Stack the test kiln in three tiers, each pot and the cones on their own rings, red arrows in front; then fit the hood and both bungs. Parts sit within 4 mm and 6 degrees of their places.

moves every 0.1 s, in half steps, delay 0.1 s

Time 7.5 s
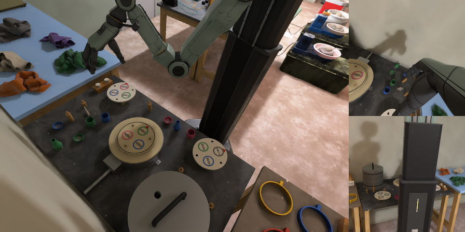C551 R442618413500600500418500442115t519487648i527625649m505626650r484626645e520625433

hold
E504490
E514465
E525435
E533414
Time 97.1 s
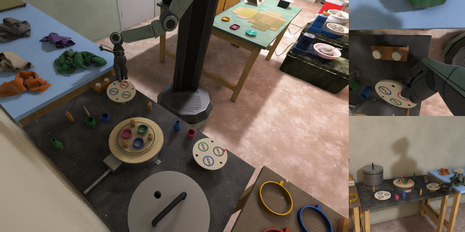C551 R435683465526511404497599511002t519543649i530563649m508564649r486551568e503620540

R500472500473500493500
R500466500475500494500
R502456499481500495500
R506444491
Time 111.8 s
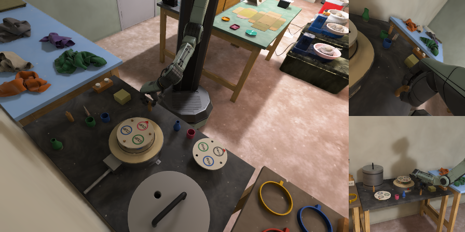C551 R484686424500600500408500539017t520535649i531571650m508571650r487549580e540617497

R500498500t500508498m500498499
R500484500t500508498m500497499r500500496
R499464498500498500500i499495499r500500497
R496440489500494500500r500500497
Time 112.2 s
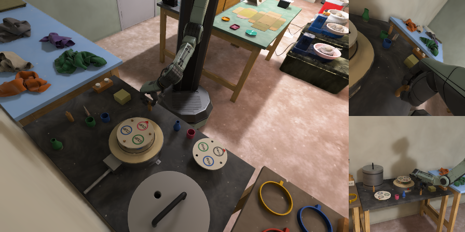C551 R484683424500600499408500539015t519537648i531571650m508571650r487549575e540617497

R493424480500490500500r500501497
R486420462500482500500t501509498i499494498m500496498r500501497
R480426446500472500500t501510498r500501497
R478440435500468500500m499495498r500501497
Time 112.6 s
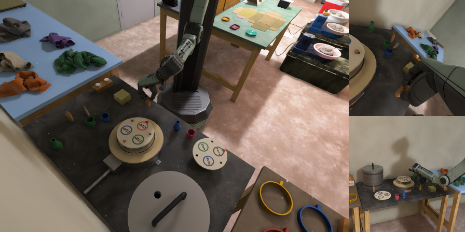C551 R481667417500600499404500528015t519537648i531571650m508571650r486550571e538614494

R477450431500466500500
R475458430500464500500r500501498
R475460430500464500500i499494498m500496499r500501499
R477460431500466500500
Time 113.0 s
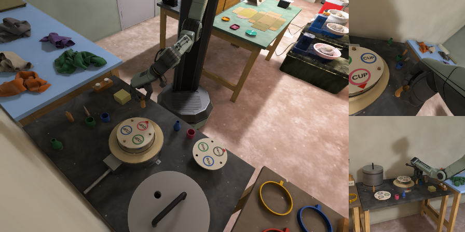C551 R476656402501600500400501502015t519537649i531570650m508571649r486551568e534605485

R477462431498466500500
R477462433498466501500
R478466437498468501500
R482474446498474500500
